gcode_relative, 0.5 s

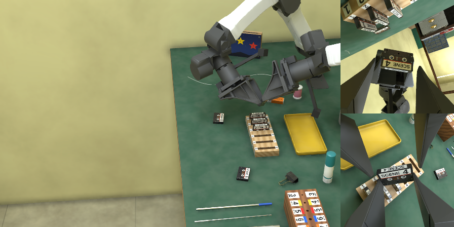R 302 1 109, -43 66 -62, 42 75 50, 49. L 278 8 120, 87 -19 -45, 42 75 51, 68. Camera 590 1396 1079, -1 -81 -58, -100 4 -4

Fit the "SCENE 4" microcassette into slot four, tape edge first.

T1 G91 G1 X0.0 Y0.0 Z0.0 A0.0 B0.0 C0.0 S44.4
T2 G91 G1 X1.4 Y-0.4 Z-0.8 A-0.1 B0.1 C0.1 S44.6
